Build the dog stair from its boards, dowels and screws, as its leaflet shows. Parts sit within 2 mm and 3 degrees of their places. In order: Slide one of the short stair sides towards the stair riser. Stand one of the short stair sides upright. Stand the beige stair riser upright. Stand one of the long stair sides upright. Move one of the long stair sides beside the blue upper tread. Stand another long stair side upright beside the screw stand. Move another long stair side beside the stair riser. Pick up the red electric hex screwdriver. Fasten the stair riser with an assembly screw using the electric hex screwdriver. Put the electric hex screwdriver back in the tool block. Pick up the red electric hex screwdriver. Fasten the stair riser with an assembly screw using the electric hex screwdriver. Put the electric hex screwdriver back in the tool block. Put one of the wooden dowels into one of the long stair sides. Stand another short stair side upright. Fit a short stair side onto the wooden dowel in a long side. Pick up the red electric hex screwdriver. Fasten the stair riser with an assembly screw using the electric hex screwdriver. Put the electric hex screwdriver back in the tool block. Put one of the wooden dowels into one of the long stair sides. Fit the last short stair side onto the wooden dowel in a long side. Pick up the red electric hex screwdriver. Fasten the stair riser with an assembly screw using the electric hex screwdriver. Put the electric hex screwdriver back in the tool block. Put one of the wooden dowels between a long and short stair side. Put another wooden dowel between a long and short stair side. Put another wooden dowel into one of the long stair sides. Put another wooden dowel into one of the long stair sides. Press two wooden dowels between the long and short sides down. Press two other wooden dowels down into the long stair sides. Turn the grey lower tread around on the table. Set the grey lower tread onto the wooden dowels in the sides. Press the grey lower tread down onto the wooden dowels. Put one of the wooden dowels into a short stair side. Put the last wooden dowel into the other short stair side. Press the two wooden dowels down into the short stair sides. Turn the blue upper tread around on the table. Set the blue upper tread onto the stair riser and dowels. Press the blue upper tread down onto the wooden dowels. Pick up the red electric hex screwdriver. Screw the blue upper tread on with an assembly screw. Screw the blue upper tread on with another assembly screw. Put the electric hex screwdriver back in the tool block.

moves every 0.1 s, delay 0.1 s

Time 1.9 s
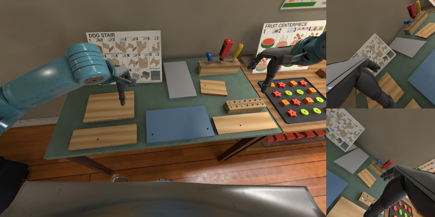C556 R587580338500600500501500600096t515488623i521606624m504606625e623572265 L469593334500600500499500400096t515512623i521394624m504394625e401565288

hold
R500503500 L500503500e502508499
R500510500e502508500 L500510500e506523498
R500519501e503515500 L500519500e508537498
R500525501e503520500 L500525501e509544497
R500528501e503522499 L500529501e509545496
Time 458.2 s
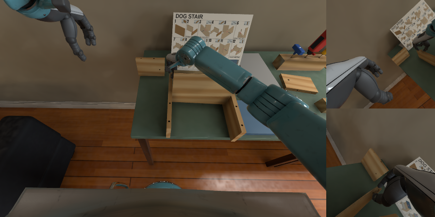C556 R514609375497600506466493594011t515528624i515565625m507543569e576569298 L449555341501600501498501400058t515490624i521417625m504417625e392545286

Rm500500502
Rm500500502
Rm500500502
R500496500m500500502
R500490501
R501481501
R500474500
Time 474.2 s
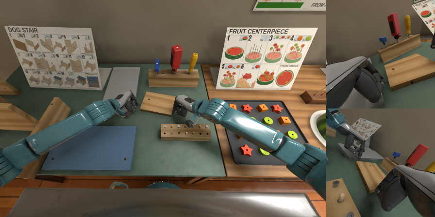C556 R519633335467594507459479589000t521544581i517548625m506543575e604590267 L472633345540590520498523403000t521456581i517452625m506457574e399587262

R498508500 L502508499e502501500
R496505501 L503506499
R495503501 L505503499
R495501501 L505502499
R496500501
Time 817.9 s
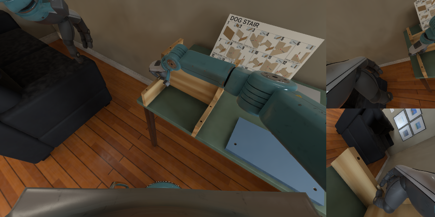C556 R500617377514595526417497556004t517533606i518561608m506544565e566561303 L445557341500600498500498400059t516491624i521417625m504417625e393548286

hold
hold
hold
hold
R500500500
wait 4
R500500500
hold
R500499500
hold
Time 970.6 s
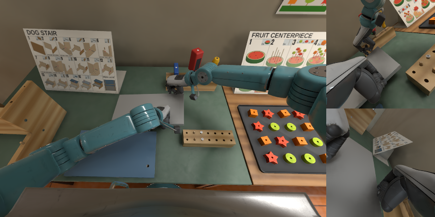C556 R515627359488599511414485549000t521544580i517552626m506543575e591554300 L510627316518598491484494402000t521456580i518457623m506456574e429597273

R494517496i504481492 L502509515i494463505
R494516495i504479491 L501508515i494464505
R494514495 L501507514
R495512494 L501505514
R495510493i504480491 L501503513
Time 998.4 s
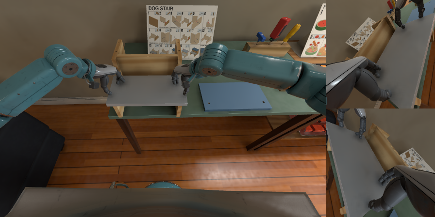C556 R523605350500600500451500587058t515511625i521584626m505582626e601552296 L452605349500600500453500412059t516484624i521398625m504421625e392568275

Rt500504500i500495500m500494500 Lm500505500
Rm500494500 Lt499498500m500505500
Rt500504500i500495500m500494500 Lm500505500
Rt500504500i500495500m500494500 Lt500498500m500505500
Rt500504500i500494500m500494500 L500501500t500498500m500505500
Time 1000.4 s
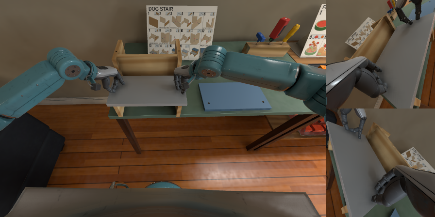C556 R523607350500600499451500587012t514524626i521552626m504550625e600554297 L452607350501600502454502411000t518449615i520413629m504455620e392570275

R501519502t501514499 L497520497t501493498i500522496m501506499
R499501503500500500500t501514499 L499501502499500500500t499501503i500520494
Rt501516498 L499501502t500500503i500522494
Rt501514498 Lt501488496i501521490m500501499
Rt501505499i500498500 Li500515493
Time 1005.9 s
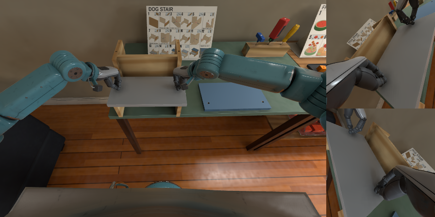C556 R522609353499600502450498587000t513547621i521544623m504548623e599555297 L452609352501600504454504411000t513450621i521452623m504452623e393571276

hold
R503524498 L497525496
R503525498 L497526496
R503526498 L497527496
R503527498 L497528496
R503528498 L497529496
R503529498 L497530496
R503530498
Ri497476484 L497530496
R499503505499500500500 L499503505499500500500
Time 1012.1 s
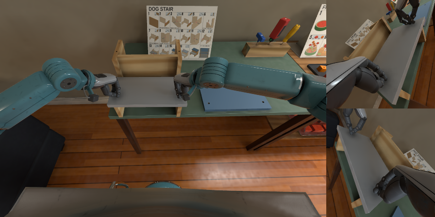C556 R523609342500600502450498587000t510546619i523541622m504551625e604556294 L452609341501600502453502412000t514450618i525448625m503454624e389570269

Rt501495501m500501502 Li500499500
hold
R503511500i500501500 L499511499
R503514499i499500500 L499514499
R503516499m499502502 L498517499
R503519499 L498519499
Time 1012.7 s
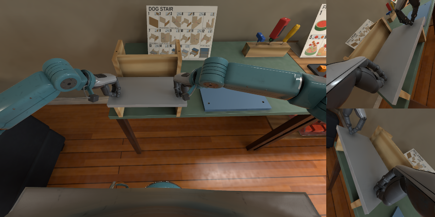C556 R523609343499600502450498587000t511541619i523548625m504549625e603556294 L452609341501600502453503412000t514450618i525448624m503454624e389571269

R503520499 L498520499
R504521499 L498521499
R504522498 L498522499i501498502
R504523498i499501501
L497523498i501497502
Li502496502
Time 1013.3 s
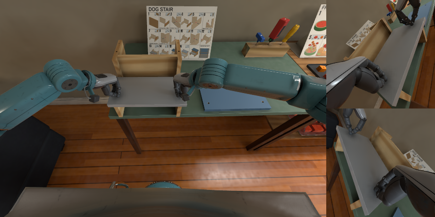C556 R522609343498600503450496586000t511540620i522546624m504548624e603557295 L453609342502600504454504412000t514451619i524450623m504455623e389571270

R504523498
Rm499505504 Li502495502
R505524498t500500499
Lm498494503
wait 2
Rm499506504
R505525497t501500500 L497525498i503494502
R505526497 L497526498
R505527498 L497527497i503494503
R505528498 L497528497
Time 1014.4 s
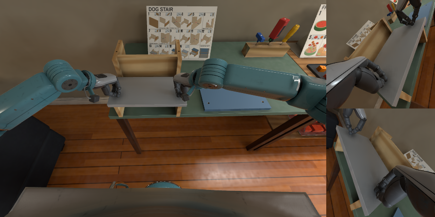C556 R522609344498600504450496586000t511538619i521544624m504547623e603557295 L453609343502600504454505411000t514451619i525451623m503456622e389571270

R505529497 L497529497m498493504
R500503504499500500500 L500503504499500500500
hold
hold
Li501496501
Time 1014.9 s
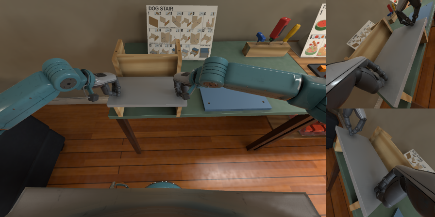C556 R522609343498600503450496586000t511538619i521546624m504547624e603557293 L453608342503600504454505412000t514452619i526448625m503453624e389571268

Rt500501500 Li500498501
Rm500504502 Lt496505501i498500500
R500502501 L500503500i498501500
R500493500t501501500 L499493500i498501500
R500481500 L499482500i498501500
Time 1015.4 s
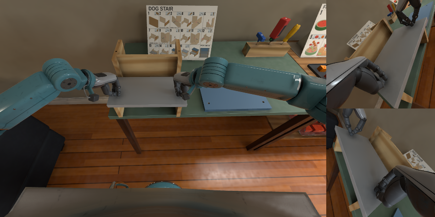C556 R522609343498600503450496586000t511539619i521546624m504549624e603557294 L453609342502600504454505412000t513455620i525447625m502452625e389571269

R500473500t502508498i500496499m500498499 L500473501
R500474500t504525489i499485492m501490495 L500473500t500485493i497512494m501506497
R500483500t501491502i501504501m501500500 L500484500t503469482i497522487m502511493
Rt501489502m500502501 L500495500t505463475i496526484m502515491
Ri502506502 Lt504472482i499515491m503515492
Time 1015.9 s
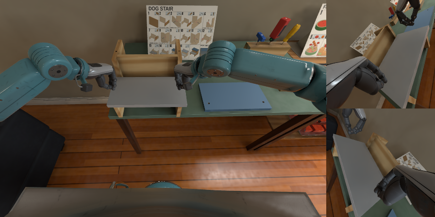C556 R522598343498600503450497587000t510543618i520545623m503550626e604552294 L453598342502600504454504411000t510452618i521457621m501448627e388567271

Rt501494501 Lt502485491i501505497m502514493
Rt501498502i500501501 Lt501493497i502499500m493514493
Lt501499502i502495502m494512495
Rt502500502m500499499 Lt502507505i503490505m503508497
R500502501t502501502 L500502500t501513507i502487506m502506498
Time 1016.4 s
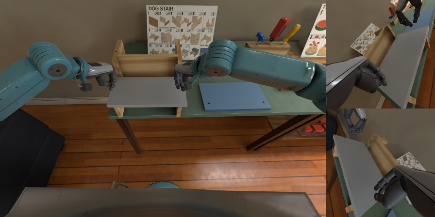C556 R522598343498600503450497586004t512532622i522551626m503552626e604552294 L453598342502600504454504411000t508444615i521462618m500444629e388567271

Lt500513506
Rt501502501 Lt500509504i499495502
Rt501503500 Lm501502499
Rt500503500
Rt501504501i499500500m501500500
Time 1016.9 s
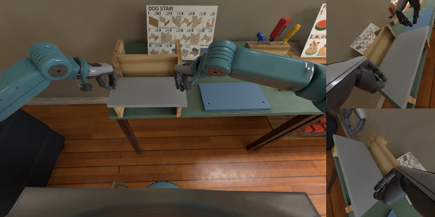C556 R522598343498600503450497586001t514534623i522551626m503551625e604552294 L453598342502600504454504411000t510457622i522449624m501448627e388567271

R500502506 L499502507i500501500m501502499
R501506516t501504501e494497504 L499506517499500501500
R501509526499500499500t500505500 L499509526
R502510530t500506500 L499510530498500501500
R501510529499501499500t502519492i499487494m500494497 L498510530t499500501
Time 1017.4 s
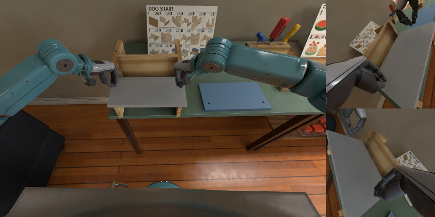C556 R522601351499600502450498586000t515539625i521551626m504551625e602551296 L452601350501600502454503411000t510457622i522449624m502449627e391568274

R502511527499501499500t504530485i498479489m500490494 L499511527499500501500
R501513521t503523489i498484492m500492496 L499513520t499500500i499500500
R501515511t504520491m501494497 L500515511500500501500
R500512502500500500500t502510495i498492496m501498499 L500512503
R500506500t501502498i498499499m501500500 L500506500
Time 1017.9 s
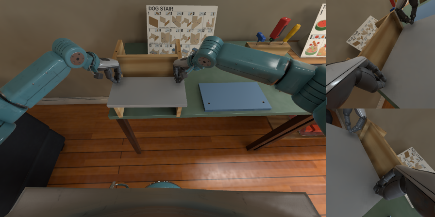C556 R523607361500600500450500587000t514545623i524548624m504548624e595554298 L452607360500600500453500411000t509457623i521449624m502448627e398570281

Rt500498500i498501501m500501501
hold
Ri500499500
Ri500498499
hold
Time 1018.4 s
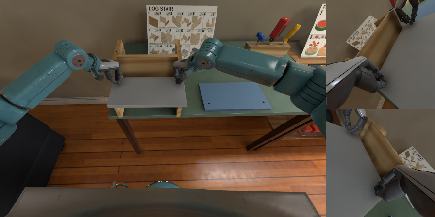C556 R523608361500600500450500587000t514542623i522550626m504549625e595554298 L451608360500600501454500411000t509457623i521449624m502448627e398571280

hold
R500499499i500501500 L500499500
Rt501502499
hold
Rt501502499
Lm501503498
R500501500t501502499 L500501500
R500503500 L500503500
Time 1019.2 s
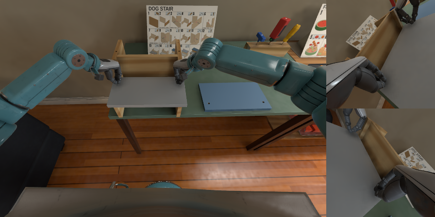C556 R523608361500600500450500587000t513540623i522548625m504549625e595554298 L451608360500600501454500411000t509457623i521449624m502449627e398570280

R500505500 L500505500
R500506500 L500506500
R500506500i501502500 L500507499m500502499
R501508500 L500510499m500501500
R501510500t503519492i499491495m501495497 L500511499
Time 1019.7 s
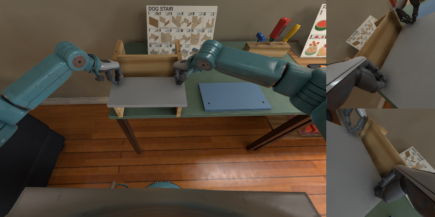C556 R523609361500600501450499587000t513540623i522548625m504549625e595555299 L451609360500600501454501411000t510457623i521449624m502450626e398571281

Rt506535481i497480488m501489493 L500511499t499500500
Rt508543472i496476483m501486491
Rt508540474
Ri497478484 L499511498t499500499m500499501
Ri498478485
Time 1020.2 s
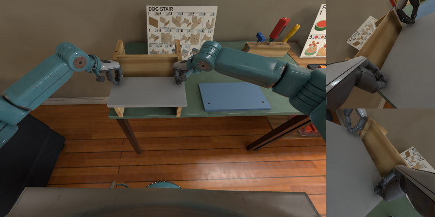C556 R523609361500600501450499587000t513547621i521543622m505548623e595556299 L452609361500600502454502411000t510458623i521449624m502451625e399571281

R501510500 L499513498
R501513500t509537476i497477485 L500515498t499500500
R501516500 L500518498m499499502
R501518501 L500520498t499500500m499498502
R501521501 L499522498t501491497i500505499m500501501
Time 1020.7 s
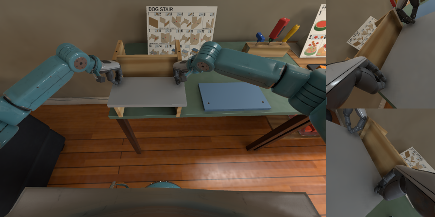C556 R522610362499600502450498587000t513548621i521544623m505548623e595556299 L452609362500600503454503411000t510459623i521449624m502451625e399572281

R501522501t509536475 L499523498t505474487i499516492m501507497
R501523501 L499524498t508460475i498525485m502512493
L499524498t509459473i498525484m502513493
L500524497t509462475
L501525497i498521486m499515493
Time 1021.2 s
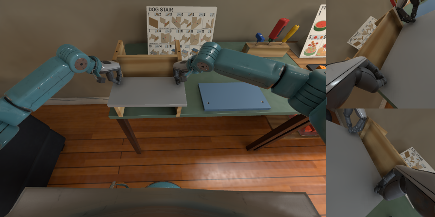C556 R523610363499600502450498587000t513548621i521543623m505548623e595556300 L451610362500600504454504411000t513452620i521456622m506450623e399572282

R501524501 Lt507463475
Lt508463475
hold
L500526498
hold
Lt509463475m501515493
hold
R501523501
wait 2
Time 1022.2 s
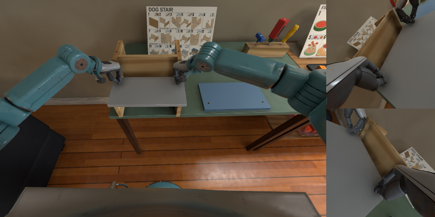C556 R522610363499600502450497587000t513548621i521543623m505548623e594556300 L451610362500600504454504411000t512450621i521455622m504450623e399572282

R501524501 L499527498
R501526501 L499528498
R501527501 L499529499
R501528501 L499530499
R501529501 L499532499
R499504506499500500500 L499504506499500500500
hold
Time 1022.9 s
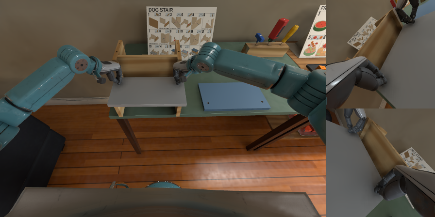C556 R522610363499600503450497587000t513548621i521544623m505548623e594557300 L451610362500600505454504412000t512450621i521455622m503450623e399572282

hold
hold
hold
hold
R500493500 L500494500
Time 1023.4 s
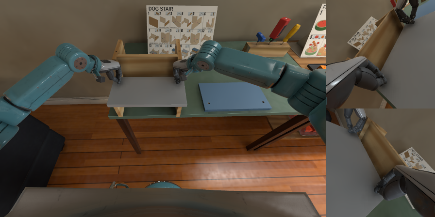C556 R522609363499600502450497587000t513548621i521544623m504549624e595556298 L452609362500600505454504412000t512450621i521455622m503450624e399572280

R500482500t508533477i498478486m500487492 L500483500t508466477i498519488m502514493
R500473500t506527483i499483490m500489494 L500473501t506472483i499515492m501512494
R501474499t504521488i500487493m499492496 L499473500t505479487i500510495m501509495
R501483500t503514492i501492496m497493497 L500483500t503485492i501506498m498507497
Rt503506496i503497499m496495498 Lt503493496i504502500m496507497
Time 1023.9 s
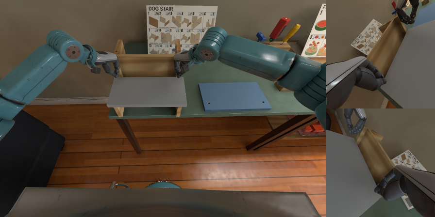C556 R523599362499600502450497587000t511548620i519545623m504553626e596552299 L451599362500600504454504411000t509450620i518454623m505446627e398568282

Rt503498500i503503502m500498500 Lt504501499i505497502m500504498
R499501501t500492502i500508504m500500501 Lt501506501i502493504m501501500
Ri500506502 Lt500505501
R505497498500502500500t500492502i500506502m500502500 L499497498500498500500t500506501i501494502m500499500
R514490494500505500500t500484502i502514504m500511501 L498489494500495500500t499514502i501490502m500490501
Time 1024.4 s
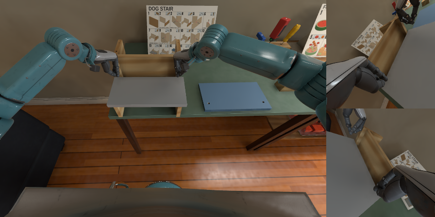C556 R522598362499600502451498587000t512545620i523547625m502552627e596551299 L452598362500600504454504411000t513454621i524448626m502448627e398568282

R522481489500508500500t500476502i502525504m499518501e521488492 L498481489499493500500t499524502i502480502m499482501
R529476485499510500500t501478501i501524502m501518500 L497476486499491500500t500524501i500477500m500479500
R534473483499511500500t501486501i499514499m501514499 L496473485499490500500t501516501i500486499m501485499
R536471482499512500500i499510498 L496470484499489500500i498490498
R537469481499513499500t501498501i498505497 L496468483498489500500t502502501i498496499m501498499
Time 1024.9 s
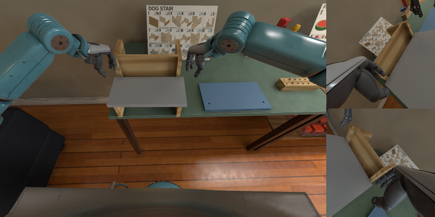C556 R538585354499600502468498595039t513519623i524572628m503574627e609544292 L450585354500600503470503405040t512481623i524427627m503425626e395564281

R537469481499513499500i498503498m501501499 L495468482498488500500i498498499m501500499
R537470482498513499500 L495469483499488500500
R536470482498513500500t501501500 L496471484499489500500t501499500i499500499
R534471483499512500500e519483481 L497474486499491500500
R530475485499510500500t501501501m500499500 L497477488499492500500m500501500
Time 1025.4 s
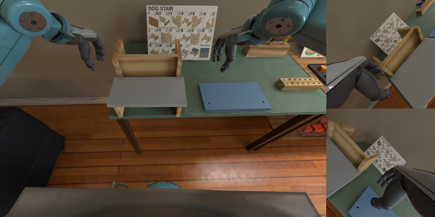C556 R555570346499600501488499599042t514518624i522575626m504575626e619538285 L448570346500600502488502401041t514481624i522426626m504425626e393559283

R525479487499509499500 L497480489499492500500i499500500
R520483490499507499500 L498483491498493500500e499486504
R514488494499505500500 L499488494499496500500e497486502
R507495497 L499494497
hold
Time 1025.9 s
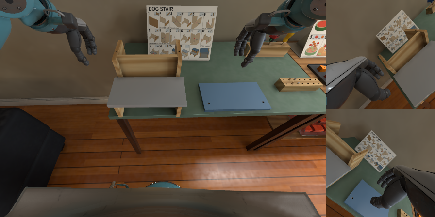C556 R566562341500600500501500600040t515519625i522575626m504574626e625533278 L447562342500600501499501400040t514481624i521426626m504426625e393552285

hold
hold
B500499500
B500493501
B501480502
B503466504
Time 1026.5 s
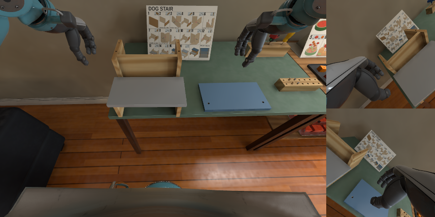C556 R566561341500600500501500600040t515519625i522575626m504574626e626533277 L447562342500600500499500400040t514481624i521426626m504426625e394552285

B504454505
B504446505
B504441506
B504440507
B504442507
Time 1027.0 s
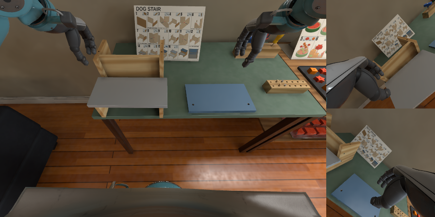C556 R566561341500600500501500600040t515519625i522575626m504574626e629533278 L446562342500600500499500400040t514481624i521426626m504426625e396552285

B503448505
B503457504
B502469503
B501483502
hold
